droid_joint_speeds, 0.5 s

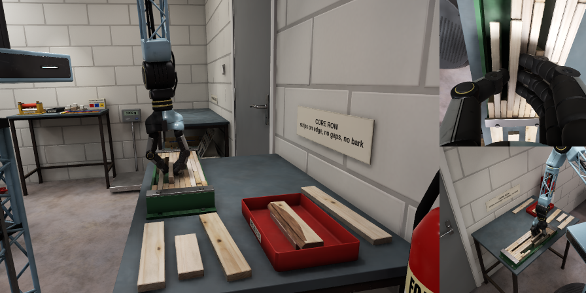R joints -17 52 16 128 -100 13 102, 467 259 80, 5 3 -100, 90 43 6, 10, tips 0 -17 175, 30 17 178, 0 17 178, -30 17 178. Torso joints 709. Camera 855 -523 336, -27 94 -22, 96 27 -3

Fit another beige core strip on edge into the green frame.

[0.00, 0.01, 0.00, -0.01, -0.02, 0.00, 0.02, 0.95, 0.000, -0.024, 0.010, 0.000, 0.014, 0.005, 0.000, 0.014, 0.005, 0.000, 0.014, 0.005, 0.000]
